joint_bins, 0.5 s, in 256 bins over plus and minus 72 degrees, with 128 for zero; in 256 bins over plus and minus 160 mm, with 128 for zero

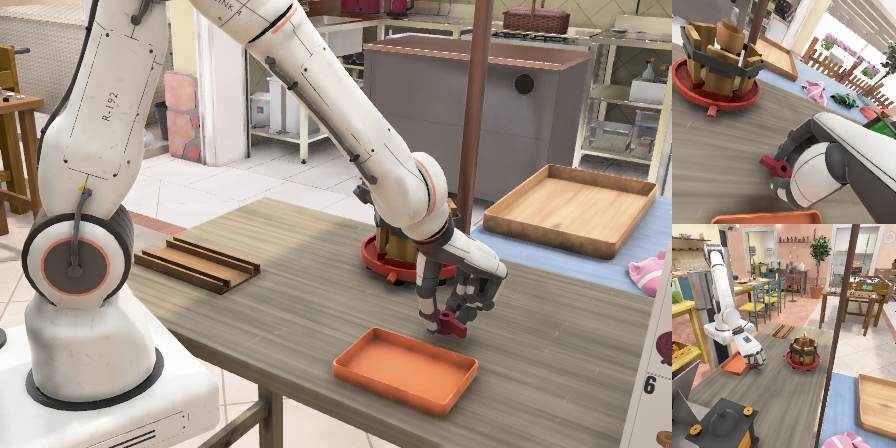R joints 24 12 127 64 21 -88, 572 -126 43, 0 8 -100, 100 -3 0, 21, tips 22 45 176, 34 87 178, 9 87 178, -14 59 80, -31 59 73. Torso joints 461. Base. Camera -152 -791 589, 56 74 -37, 80 -59 2

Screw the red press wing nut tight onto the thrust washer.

119 126 108 88 159 134 11 128 130 127 128 127 127 128 127 127 128 128 128 128 128 128 128 128 128 128
